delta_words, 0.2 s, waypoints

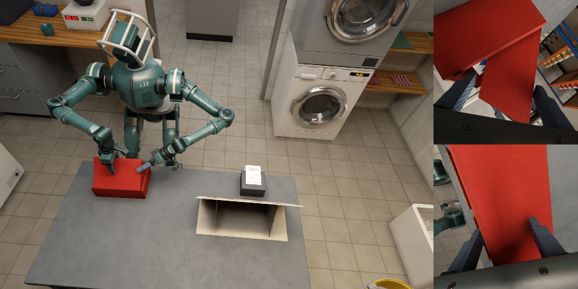R -436 1045 732, 0 100 -2, -4 -2 -100, 66. L -312 1067 736, -84 41 -36, -3 -69 -72, 84. Base. Camera 1194, 3 76 64, 100 -4 0

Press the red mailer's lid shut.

R down 1 away 1 tipaway 0 close 1 L right 0 tipaway 0 open 3 B500500500
